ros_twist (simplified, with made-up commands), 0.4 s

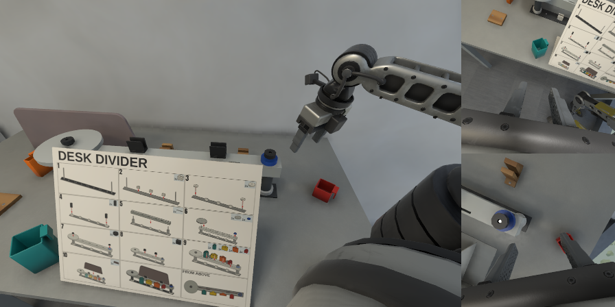R 304 -484 952, 25 -5 -97, -16 -99 1, 72. L 377 293 1065, 44 -37 -82, -65 -76 0, 38. Base. Head -40 38. Camera 106 -56 1249, 60 -51 -62, -64 -76 0

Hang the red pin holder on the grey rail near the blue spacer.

right_twist: {linear: {x: -0.107, y: -0.112, z: -0.173}, angular: {x: 0.03, y: 0.41, z: 0.55}}
right_gripper: {position: 0.072}
left_twist: {linear: {x: 0.000, y: 0.000, z: 0.000}, angular: {x: 0.00, y: 0.00, z: 0.00}}
left_gripper: {position: 0.038}
cmd_vel: {linear: {x: 0.000, y: 0.000}, angular: {z: 0.000}}
head: {pan: 0.00, tilt: 0.00}
